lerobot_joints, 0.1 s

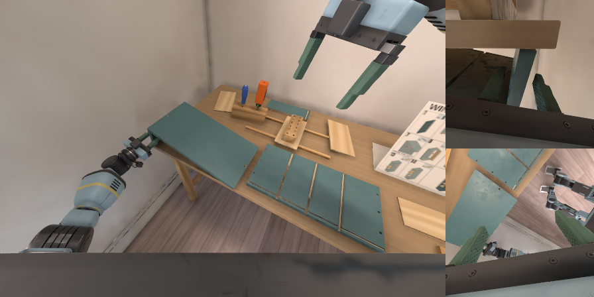R joints 126 39 -64 95 112 -114 -44, 462 -189 423, -6 17 -98, -94 -35 0, 108. L joints 53 25 -10 50 131 -42 -121, 696 333 51, 85 -52 0, 51 83 23, 45. Torso joints 422. Base. Head 0 50. Camera 183 0 566, 64 0 -77, 0 -100 0
{"right_j1.pos": 126.2, "right_j2.pos": 38.6, "right_j3.pos": -64.1, "right_j4.pos": 95.0, "right_j5.pos": 111.8, "right_j6.pos": -114.4, "right_j7.pos": -44.4, "right_grip.pos": 98, "left_j1.pos": 53.2, "left_j2.pos": 24.5, "left_j3.pos": -10.1, "left_j4.pos": 50.1, "left_j5.pos": 131.0, "left_j6.pos": -41.7, "left_j7.pos": -121.4, "left_grip.pos": 41, "t1.pos": 422.0, "forward.pos": 0.0, "left.pos": 0.0, "turn_left.pos": 0.0, "pan.pos": 0.0, "tilt.pos": 50.0}

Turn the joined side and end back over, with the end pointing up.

{"right_j1.pos": 126.2, "right_j2.pos": 38.7, "right_j3.pos": -64.1, "right_j4.pos": 95.0, "right_j5.pos": 111.9, "right_j6.pos": -114.3, "right_j7.pos": -44.3, "right_grip.pos": 98, "left_j1.pos": 56.7, "left_j2.pos": 22.5, "left_j3.pos": -10.3, "left_j4.pos": 45.3, "left_j5.pos": 130.0, "left_j6.pos": -42.2, "left_j7.pos": -122.7, "left_grip.pos": 41, "t1.pos": 422.0, "forward.pos": 0.0, "left.pos": 0.0, "turn_left.pos": 0.0, "pan.pos": 0.1, "tilt.pos": 50.0}
